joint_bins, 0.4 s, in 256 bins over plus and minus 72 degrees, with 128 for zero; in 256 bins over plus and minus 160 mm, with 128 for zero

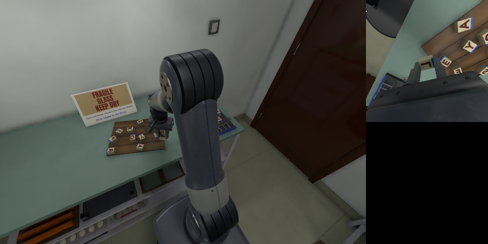R joints -1 30 97 0 53 37, 469 7 934, 1 0 -100, 60 80 1, 34. Torso joints 496. Base. Head -26 47. Camera 12 118 1522, 61 -31 -73, -45 -90 0

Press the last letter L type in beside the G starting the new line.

147 128 125 128 132 61 56 128 128 128 128 128 128
